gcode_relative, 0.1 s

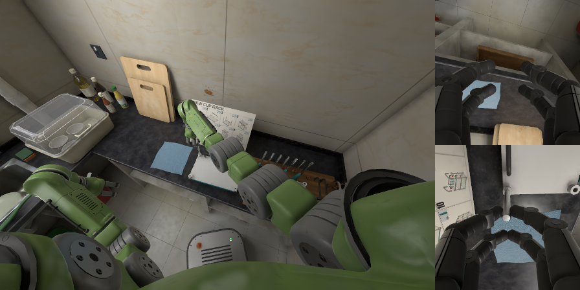R 635 41 161, 1 1 -100, -90 44 0, 7, tips 18 -12 147, 18 10 147, -18 6 145, -18 -6 145. L 397 436 205, 22 -6 -97, 26 96 0, 32, tips 18 24 146, 18 -24 147, -18 -24 147, -18 24 147. Base. Camera 106 -9 858, 57 -9 -81, -16 -99 0

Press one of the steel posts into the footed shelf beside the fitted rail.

T1 G91 G1 X0.4 Y-0.1 Z-2.4 A0.0 B0.0 C0.0 S0.0
T2 G91 G1 X0.0 Y0.0 Z0.0 A0.0 B0.0 C0.0 S31.6
